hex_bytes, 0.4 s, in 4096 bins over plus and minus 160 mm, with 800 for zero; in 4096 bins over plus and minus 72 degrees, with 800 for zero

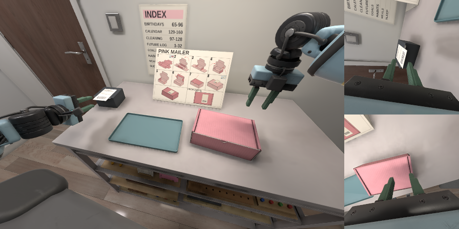R 299 244 326, 0 100 -1, 94 -1 -34, 40. L -382 314 432, 18 30 94, -7 95 -29, 30. Base. Camera 426, 0 67 74, 100 0 0

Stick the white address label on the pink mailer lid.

800800800800800800A2E7538BEA558FB7F1806BA2800800800
